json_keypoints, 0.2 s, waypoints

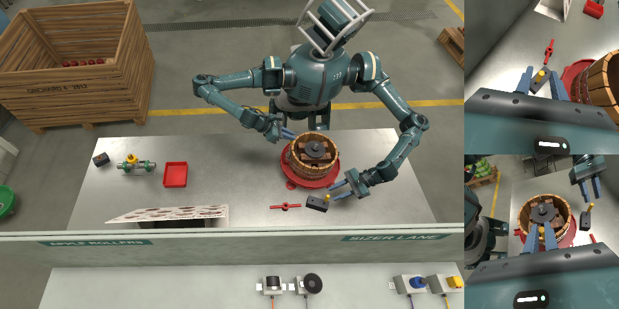R 370 -158 272, 1 83 -56, 100 0 2, 12. L 574 3 142, 16 -81 -57, -98 -20 1, 34. Base. Camera 1004 -373 1116, -55 -3 -84, 2 100 -5
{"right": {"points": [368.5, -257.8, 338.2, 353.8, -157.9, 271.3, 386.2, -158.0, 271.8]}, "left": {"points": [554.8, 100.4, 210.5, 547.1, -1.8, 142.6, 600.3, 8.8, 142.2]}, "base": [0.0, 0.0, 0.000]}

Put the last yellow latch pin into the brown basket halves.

{"right": {"points": [367.5, -258.3, 326.2, 359.0, -158.5, 259.4, 379.3, -158.5, 259.7]}, "left": {"points": [556.2, 88.4, 194.5, 565.4, -10.5, 126.5, 585.3, -6.5, 126.3]}, "base": [-0.2, -0.2, 0.000]}
